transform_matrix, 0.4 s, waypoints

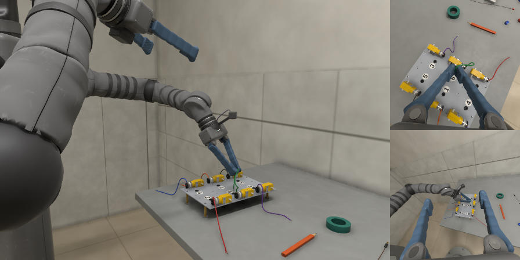R 424 -82 478, 56 75 -35, 75 -64 -17, 124. L 625 106 122, 46 -32 -83, -64 -76 -7, 1. Camera 441 -742 402, 6 98 -17, 100 -7 0
right matrix: 0.354 0.752 0.557 0.424 0.170 -0.637 0.752 -0.082 0.920 -0.172 -0.353 0.478; gripper: 0.124
left matrix: 0.611 -0.641 0.465 0.625 -0.561 -0.765 -0.317 0.106 0.558 -0.067 -0.827 0.122; gripper: 0.001

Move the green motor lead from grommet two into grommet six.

left matrix: 0.611 -0.641 0.465 0.625 -0.561 -0.765 -0.317 0.106 0.558 -0.067 -0.827 0.118; gripper: 0.000
